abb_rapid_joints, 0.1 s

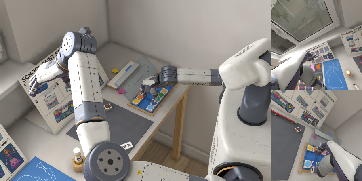R joints -21 50 11 118 21 -74 56, 416 -477 77, 0 0 -100, 78 -63 0, 42, tips 15 18 124, 24 76 126, 6 76 125, -10 40 66, -21 39 59. L joints 109 9 -73 70 69 -97 57, 625 -10 519, 0 0 -100, -100 0 0, 96, tips 15 12 123, 21 -106 124, 4 -106 125, -13 -107 122, -28 -104 102. Torso joints 660. Base. Camera 204 746 1310, 16 -70 -69, -98 -21 -1
T_ROB_R: MoveAbsJ [-20.6,50.5,11.4,118.4,21.2,-74.5,56.1], vmax, fine, tool0;
T_ROB_R: g_MoveTo 42.1;
T_ROB_R: Set_thumb [14.6,18.4,124.2];
T_ROB_R: Set_index [23.8,75.6,125.5];
T_ROB_R: Set_middle [6.1,75.6,125.2];
T_ROB_R: Set_ring [-10.0,40.3,66.1];
T_ROB_R: Set_little [-21.4,38.9,59.5];
T_ROB_L: MoveAbsJ [109.4,9.4,-72.9,70.1,68.7,-96.9,56.9], vmax, fine, tool0;
T_ROB_L: g_MoveTo 96.0;
T_ROB_L: Set_thumb [15.1,12.0,123.1];
T_ROB_L: Set_index [21.1,-105.7,124.2];
T_ROB_L: Set_middle [4.0,-106.2,125.3];
T_ROB_L: Set_ring [-12.5,-106.9,121.5];
T_ROB_L: Set_little [-28.1,-104.4,102.2];
Set_torso [659.8];
Set_base [0.0,0.0,0.0];

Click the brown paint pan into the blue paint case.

T_ROB_R: MoveAbsJ [-4.3,48.3,-0.1,111.5,17.6,-80.4,58.5], vmax, fine, tool0;
T_ROB_R: g_MoveTo 42.5;
T_ROB_R: Set_thumb [14.9,18.1,124.9];
T_ROB_R: Set_index [23.9,76.4,125.5];
T_ROB_R: Set_middle [6.1,75.9,125.5];
T_ROB_R: Set_ring [-10.0,40.2,65.2];
T_ROB_R: Set_little [-21.5,39.0,59.9];
T_ROB_L: MoveAbsJ [109.3,9.4,-72.9,70.2,68.7,-96.8,56.9], vmax, fine, tool0;
Set_base [0.0,0.2,0.0];
